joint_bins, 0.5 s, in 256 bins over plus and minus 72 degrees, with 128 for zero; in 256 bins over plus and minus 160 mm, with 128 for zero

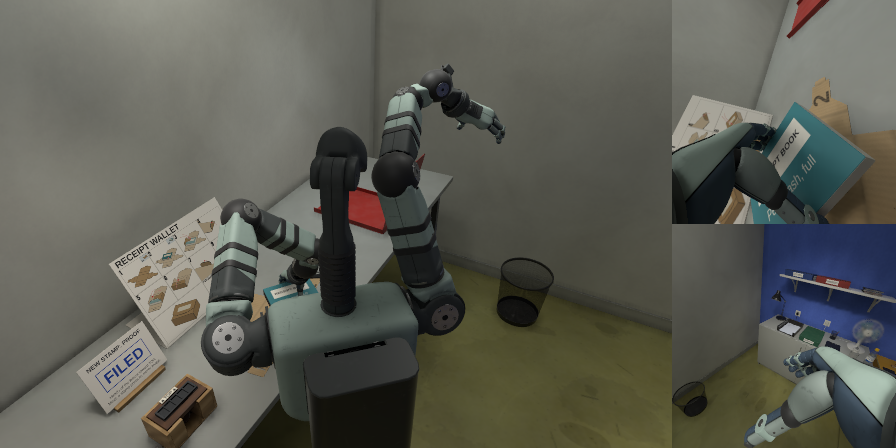R joints 168 -17 -35 77 55 -64 57, 392 -449 607, 49 -36 -79, -62 -79 -2, 81, tips 13 -10 103, 18 89 104, 3 90 105, -11 90 102. L joints 118 -6 51 105 68 12 26, 482 44 101, -3 14 -99, -98 -19 0, 81, tips 14 21 98, 18 -94 101, 4 -93 104, -10 -93 101. Torso joints 735. Base. Camera -582 139 1061, 81 -18 -56, -23 -97 -3

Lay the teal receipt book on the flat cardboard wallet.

128 128 128 128 128 128 128 255 128 128 128 128 128 128 128 128 128 128 128 128 127 125 128 124 128 126 127 255 128 127 129 128 128 128 128 128 128 127 129 128 128 128 128 128
